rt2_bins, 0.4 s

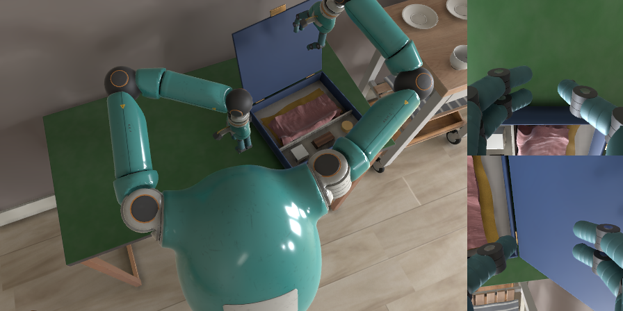R 547 -315 308, 30 22 -93, 88 31 36, 50, tips 0 -34 146, 12 33 147, -12 33 147. L 309 -44 151, 6 1 -100, 94 32 7, 22, tips 0 20 146, 12 -19 147, -12 -19 147. Base. Camera -230 57 1151, 44 -7 -90, -20 -98 -2

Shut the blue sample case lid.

0 166 160 193 145 106 131 155 128 128 128 128 128 128 128 128 128 127 129 128 128 128 128 209 128 128 128 128 128 128 128 128 128 128 128 128
